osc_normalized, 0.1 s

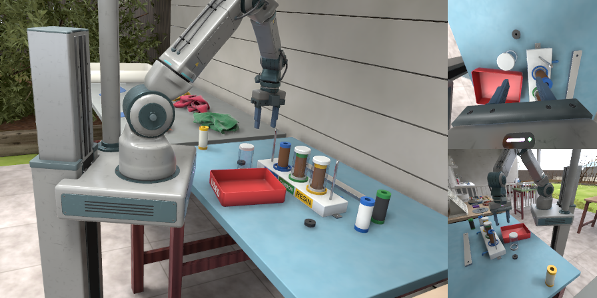R 396 376 196, -1 0 -100, 89 46 -1, 57. Base. Camera 240 -913 557, 1 94 -34, 100 1 7

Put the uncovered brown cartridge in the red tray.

[0.116, -0.012, -0.043, 0.000, 0.000, 0.000, -0.04, 0.000, 0.000, 0.000]
